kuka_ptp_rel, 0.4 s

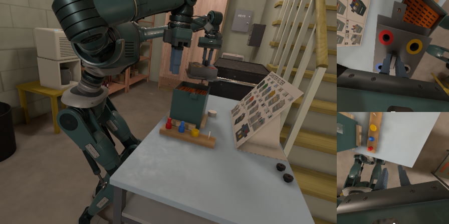R joints 132 72 -104 120 -66 107 34, 335 -315 315, 0 -1 -100, 26 -97 1, 28. L joints 105 25 -85 83 -78 102 -28, 495 99 293, 1 1 -100, -100 -3 -1, 14. Torso joints 341. Base. Camera 333 -948 433, 0 92 -39, 99 5 13

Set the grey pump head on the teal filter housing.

R: PTP_REL {A1 -0.11, A2 0.02, A3 -0.07, A4 0.14, A5 -0.11, A6 -0.15, A7 0.06}
L: PTP_REL {A1 -1.27, A2 -8.88, A3 1.53, A4 1.00, A5 -0.25, A6 -1.51, A7 -3.94}
L: GRIP(0.0)
SET_torso({t1 1.3})
